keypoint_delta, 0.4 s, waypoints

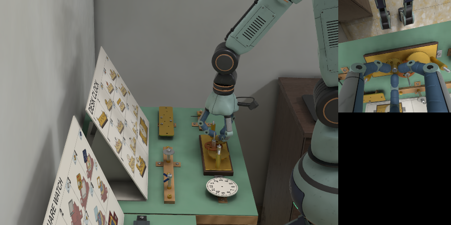R 180 829 1439, 0 100 0, -64 0 -77, 18, tips 0 -17 133, 15 8 132, -14 8 132. Base. Camera 1687, 2 46 89, 100 -4 0

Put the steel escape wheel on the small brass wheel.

R497457498504499502494499498t500500500i500500500m500500500
